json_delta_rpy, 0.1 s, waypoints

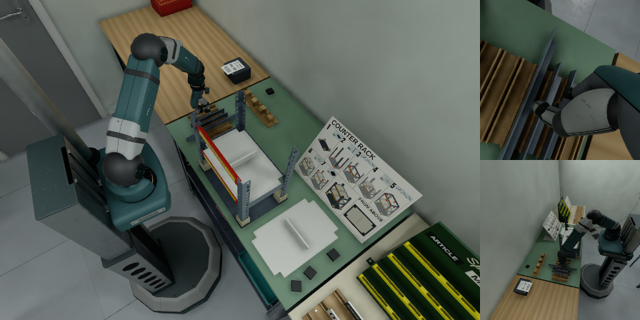R 464 353 931, 58 -15 -80, -78 19 -60, 0, tips 45 49 118, 21 47 121, 5 40 64. Base. Camera 164 -531 1908, 25 48 -84, 88 -47 0

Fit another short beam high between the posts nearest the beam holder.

{"arm": {"position": {"x": 6.5, "y": 41.5, "z": -34.4}, "rotation": {"roll": 0.5, "pitch": -0.4, "yaw": 10.1}, "thumb": {"thumb_x": 0.5, "thumb_y": -0.1, "thumb_z": 0.2}, "index": {"index_x": -1.2, "index_y": 1.4, "index_z": -0.1}, "middle": {"middle_x": 0.0, "middle_y": 0.3, "middle_z": 0.2}}}
